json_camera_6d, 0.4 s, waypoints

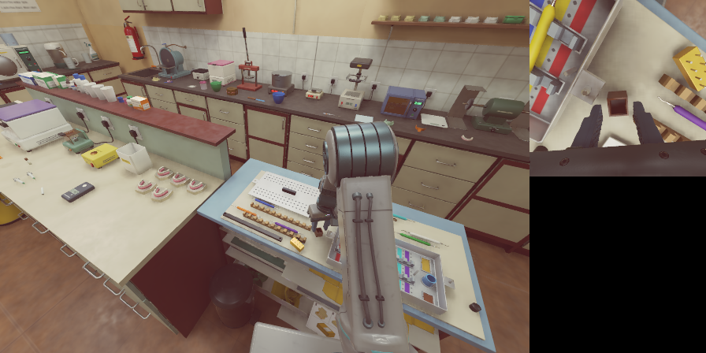R 217 202 811, 0 77 64, -99 10 -13, 38. Base. Camera 724, 0 -77 -64
{"arm": {"position": [0.217, 0.202, 0.811], "rotation": [0.162, 0.632, -0.758, -0.987, 0.102, -0.126], "gripper": 0.038}, "base": [0.000, 0.000, 0.000]}

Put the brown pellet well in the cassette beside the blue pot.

{"arm": {"position": [0.217, 0.218, 0.824], "rotation": [0.162, 0.632, -0.757, -0.987, 0.101, -0.126], "gripper": 0.038}, "base": [0.000, 0.000, 0.000]}
